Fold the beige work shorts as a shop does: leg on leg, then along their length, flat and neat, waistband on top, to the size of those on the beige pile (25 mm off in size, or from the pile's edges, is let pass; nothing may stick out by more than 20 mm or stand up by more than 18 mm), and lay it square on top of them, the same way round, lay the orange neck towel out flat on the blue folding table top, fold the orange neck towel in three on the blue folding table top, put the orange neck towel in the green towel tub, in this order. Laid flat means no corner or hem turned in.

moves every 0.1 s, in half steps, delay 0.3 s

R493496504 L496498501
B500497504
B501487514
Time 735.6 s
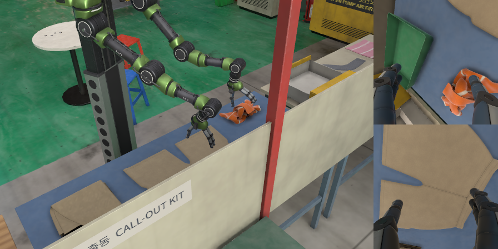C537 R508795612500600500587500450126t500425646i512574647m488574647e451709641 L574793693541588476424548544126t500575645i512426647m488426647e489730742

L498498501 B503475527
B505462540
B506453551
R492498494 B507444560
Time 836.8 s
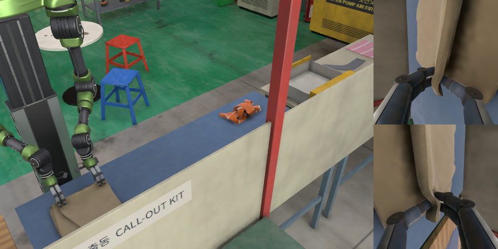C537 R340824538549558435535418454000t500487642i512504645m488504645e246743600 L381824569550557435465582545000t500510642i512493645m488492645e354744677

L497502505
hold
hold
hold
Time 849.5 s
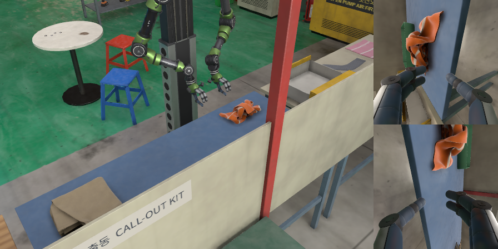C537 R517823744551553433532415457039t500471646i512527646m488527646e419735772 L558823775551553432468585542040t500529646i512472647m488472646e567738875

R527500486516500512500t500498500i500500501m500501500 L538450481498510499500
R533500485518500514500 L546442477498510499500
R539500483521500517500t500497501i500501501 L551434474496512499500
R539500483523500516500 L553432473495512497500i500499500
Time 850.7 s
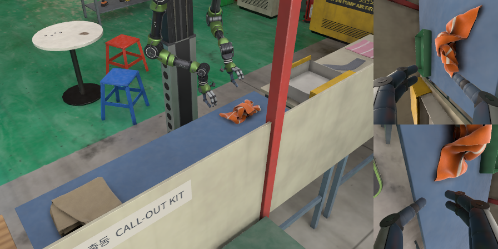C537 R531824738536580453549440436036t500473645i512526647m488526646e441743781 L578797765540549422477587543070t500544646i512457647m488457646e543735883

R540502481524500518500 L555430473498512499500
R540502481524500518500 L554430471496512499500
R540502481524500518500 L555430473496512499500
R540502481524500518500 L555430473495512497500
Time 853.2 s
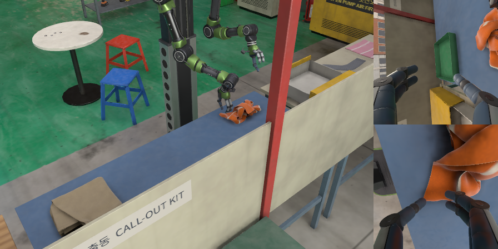C537 R552829729505600492558491419036t500473645i512526647m488526646e489741759 L605762750522542412489591541070t500544646i512457647m488457646e539744854

R498524501508508506500
R499520498
R500516500505506503500
R498510501
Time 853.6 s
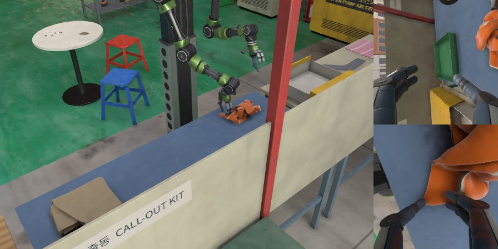C537 R552833729502600496555496417036t500473645i512526647m488526646e493739756 L605762750522542412489591541070t500544646i512457647m488457646e539744854

R498506501
hold
hold
Rm500500501
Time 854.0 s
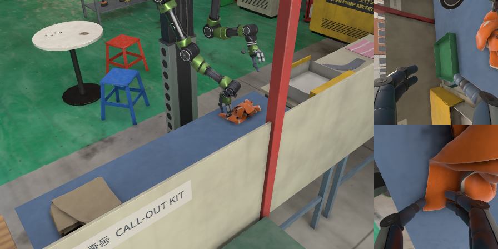C537 R552836729500600499552499415036t500473645i512526647m488526646e497737753 L605762750522542412489591541070t500544646i512457647m488457646e538744854

hold
hold
hold
Rm500501501
hold
hold
hold
Rm500502501
hold
hold
hold
hold
Rm500502502
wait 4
Rt500505500i500494500m500494500
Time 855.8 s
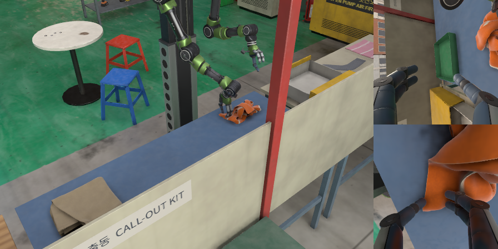C537 R552836728500600499552499415036t500473645i512526647m488525647e497737753 L605762751522542412489591541070t500544646i512457647m488457646e539744854

hold
Rt500505500i500494500m500494500
Rt500505500i500494500m500494500
R497502503t500505500i500494500m500494500
Rt500505500i500494500m500494500
R497504503t500505500i500494500m500494500
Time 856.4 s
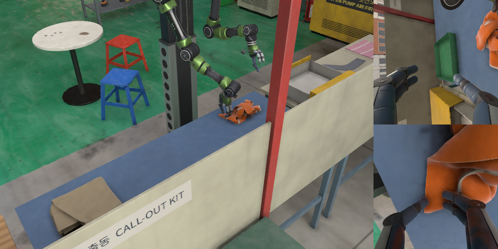C537 R552836728500600499552499415023t500479645i512519647m488519647e497737753 L606762750522542412489591541070t500544646i512457647m488457646e539744854

Rt500505500i500494500m500495500
Rt500505500i500494500m500495500
Rt500505500i500494499m500495500
R498504501t500505500i500494499m500495500
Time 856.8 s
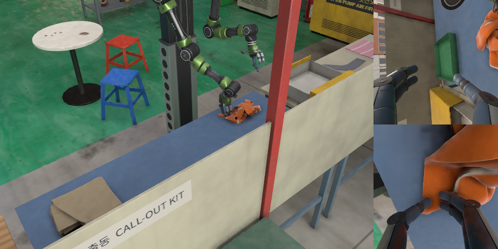C537 R552837729500600499552499415010t500485645i512512647m488512647e497737753 L605762751522542412489591541070t500544646i512457647m488457646e538744854

Rt500505500i500494500m500495500
Rt500505500i500495500m500495500
R497504503t500506500i500495500m500499500
Rt500508497i500495498m500494498
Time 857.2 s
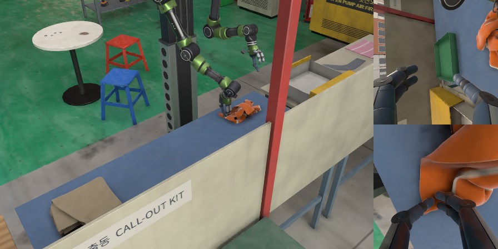C537 R552837728500600499552499415001t500489646i512506646m488508647e498737753 L605762750522542412489591541070t500544646i512457647m488457646e539744854

Rt500521488i500486492m500483492
Rt500531479i500477486m500474486
Rt500532477i500476485m500471484
Rt500529480i500478487
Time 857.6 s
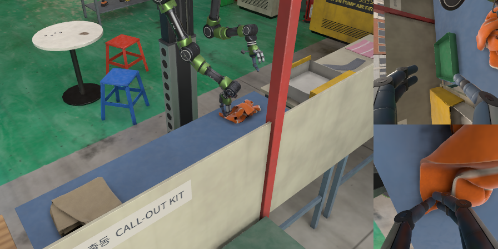C537 R552837728500600499552499415000t500493646i512500646m488508647e498737752 L605762751522542412489591541070t500544646i512457647m488457646e539744854

Rt500522485m500480488
R498500501t500518487i500485490m500484490 L497498503
R498502501i500486491m500486491
hold
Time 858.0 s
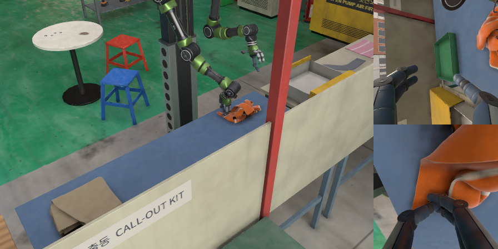C537 R552837729500600499552500415000t500506638i512492641m488495641e498737752 L606762750522542412489591541070t500544646i512457647m488457646e539744854

R498504501t500517488
hold
hold
hold
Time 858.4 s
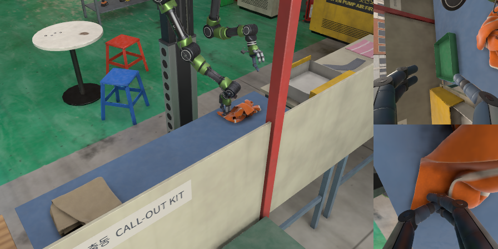C537 R552838729500600500552500415000t500506638i512492641m488495641e498737752 L605762751522542412489591541070t500544646i512457647m488457646e538744854

R499504502
hold
Rm500486492
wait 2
R496504501
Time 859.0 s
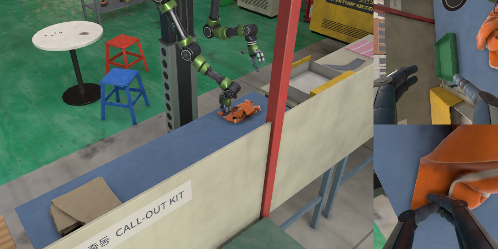C537 R552838729500600499552500415000t500506638i512492641m488495641e499736752 L605762751522542412489591541070t500544646i512457647m488457646e538744854

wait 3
R497494503t500513491i500490493m500490494
R497488503t500495500i500508501m500507501
R495484504499500498500t500475506i500526505m500521504
R495482505498498499500t500469507i500532505m500527505
R493486506498498499500t500469507m500527506
R496490507498498499500t500471508i500528507m500526506
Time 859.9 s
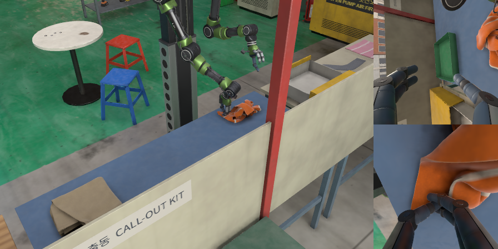C537 R552837729500600499552500415000t500505639i512494641m488496641e498737752 L605762751522542412489591541070t500544646i512457647m488457646e538744854

R492494510i500513502
R491496513497500497500
R488496516t500498500i500503500
R485498521497498497500
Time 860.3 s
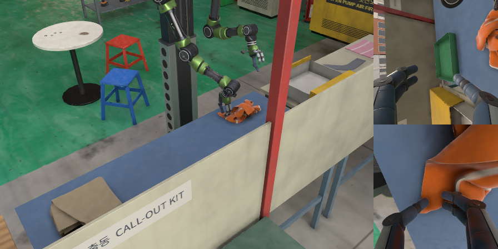C537 R551835729500600498553498415033t500474645i512524646m488524646e494739755 L605762751522542412489591541070t500544646i512457647m488457646e538744854

R485498521
R485498521498498499500
R488498518
R492500515497500497500
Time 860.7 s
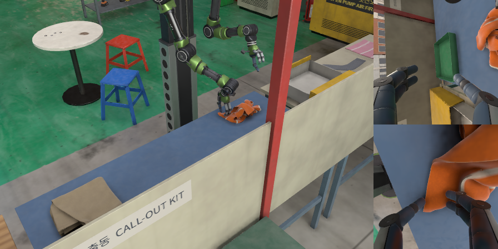C537 R550835732502600497553496415040t500471646i512528647m488527647e490741758 L605762751522542412489591541070t500544646i512457647m488457646e538744854

R492502510
R495502505
R495504504
R497508503
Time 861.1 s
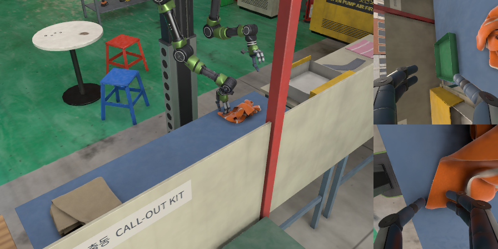C537 R548835734503600496554495416040t500471646i512528647m488527647e487742760 L605762751522542412489591541070t500544646i512457647m488457646e538744854

R497510503
R499510502
R499508502
hold
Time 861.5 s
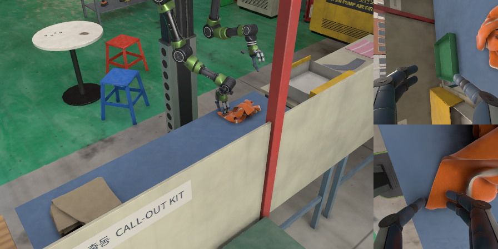C537 R548836735504600495554494416040t500471646i512528647m488528647e487742760 L605762751522542412489591541070t500544646i512457647m488457646e538744854

hold
hold
hold
R498502501
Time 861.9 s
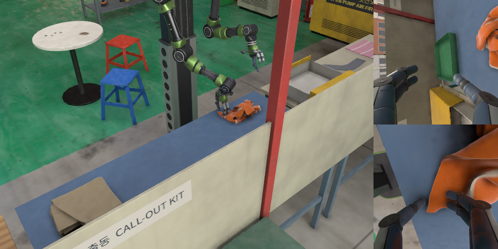C537 R548837735504600495554494416040t500471646i512528647m488528647e487742760 L605762751522542412489591541070t500544646i512457647m488457646e538744854

R498504501
Rm500501500
hold
R496504501
hold
hold
R496506501
hold
hold
R498504501m500501501
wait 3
Rm500502502
hold
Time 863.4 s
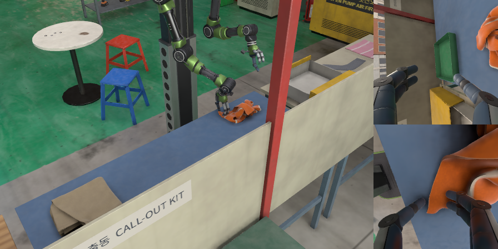C537 R548837735504600495554494416040t500471646i512528647m488527646e487742760 L605762751522542412489591541070t500544646i512457647m488457646e539744854

hold
R497506503t500505500i500495500m500496501
Rm500495500
R497504503t500505500i500495500m500495500
Rt500505500i500495500m500495500
R495504504t500505500i500495500
Rt500505500i500495500m500496500
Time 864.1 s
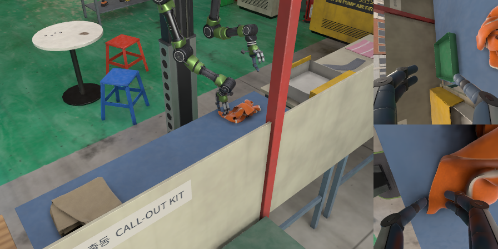C537 R548837735504600494554493416032t500475646i512523647m488525646e487742760 L605762751522542412489591541070t500544646i512457647m488457646e539744854

R495506504t500505500i500495500m500496500
Rt500505500i500495500
Rt500505500i500495500m500496501
Rt500505500i500495500m500501501
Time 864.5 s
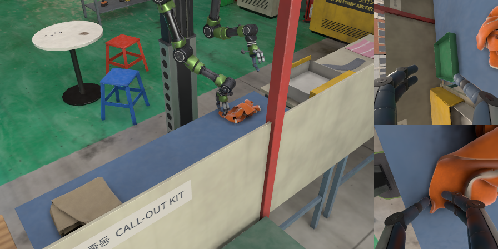C537 R548837735504600494554493416023t500481646i512518647m488523646e487742760 L605762751522542412489591541070t500544646i512457647m488457646e538744854

Rt500505500i500494500
Rt500505500i500494500
Rt500506500i500494500
Rt500506499i500493499
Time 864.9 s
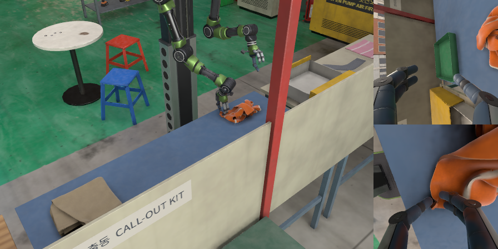C537 R548837735504600494554493416015t500487646i512514647m488522646e487742760 L605762751522542412489591541070t500544646i512457647m488457646e538744854

R494504502t500506499i500497498
Rt500506499i500497498
Rt500507497i500491496m500495499
R496506501t500518490i500481492m500485496
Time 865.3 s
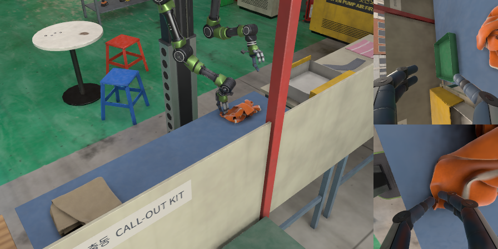C537 R548837735504600495554493416009t500491646i512512648m488523646e487742760 L605762751522542412489591541070t500544646i512457647m488457646e538744854

Rt500527481i500472486m500476491
Rt500527481i500471485m500477491
Rt500525482
hold
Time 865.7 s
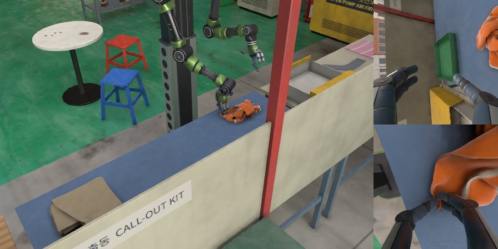C537 R548837735504600495554494416000t500498643i512510647m488516644e487742760 L605762751522542412489591541070t500544646i512457647m488457646e538744854

Rm500481492
hold
hold
R495506504
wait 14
R498494501498500499500
R498488501496500499500
R498480499491498496500
R499470496488498495500i500474486
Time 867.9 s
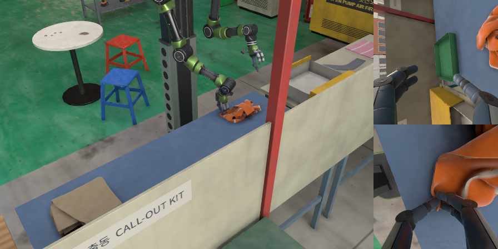C537 R548837735504600495554493416000t500499642i512509646m488515644e487742760 L605762751522542412489591541070t500544646i512457647m488457646e538744854

R500462494488500493500
R502454491485500492500
R501448489483500490500
R503442487480500487500
